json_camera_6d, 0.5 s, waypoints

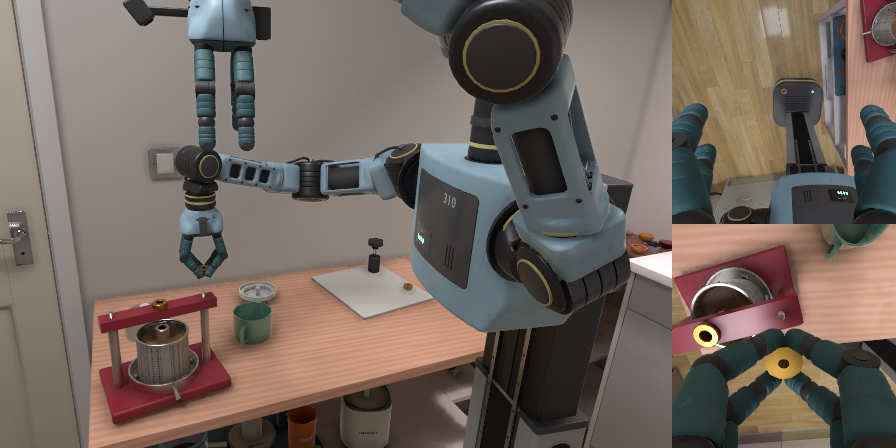R -275 92 1007, -4 95 32, 95 -7 32, 0, tips 19 -7 130, 19 8 130, -19 8 130, -19 -10 130. L -121 -105 525, -5 95 32, -24 -32 91, 112, tips 19 66 131, 19 -66 131, -19 -66 131, -19 66 131. Base. Camera 1490, 5 -95 -32
{"right": {"position": [-0.275, 0.092, 1.007], "rotation": [-0.321, -0.318, 0.892, 0.946, -0.066, 0.317], "gripper": 0.000, "thumb": [0.019, -0.007, 0.130], "index": [0.019, 0.008, 0.130], "middle": [-0.019, 0.008, 0.130], "ring": [-0.019, -0.010, 0.130]}, "left": {"position": [-0.121, -0.105, 0.525], "rotation": [-0.969, 0.037, -0.246, -0.244, -0.321, 0.915], "gripper": 0.112, "thumb": [0.019, 0.066, 0.131], "index": [0.019, -0.066, 0.131], "middle": [-0.019, -0.066, 0.131], "ring": [-0.019, 0.066, 0.131]}, "base": [0.000, 0.000, 0.000]}

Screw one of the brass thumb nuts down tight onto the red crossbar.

{"right": {"position": [-0.276, 0.092, 1.006], "rotation": [-0.323, -0.315, 0.893, 0.945, -0.062, 0.320], "gripper": 0.000, "thumb": [0.018, -0.005, 0.129], "index": [0.019, 0.003, 0.128], "middle": [-0.019, 0.004, 0.129], "ring": [-0.019, -0.004, 0.128]}, "left": {"position": [-0.121, -0.105, 0.525], "rotation": [-0.969, 0.036, -0.246, -0.244, -0.322, 0.915], "gripper": 0.112, "thumb": [0.019, 0.066, 0.131], "index": [0.019, -0.066, 0.131], "middle": [-0.019, -0.066, 0.131], "ring": [-0.019, 0.066, 0.131]}, "base": [0.000, 0.000, 0.000]}
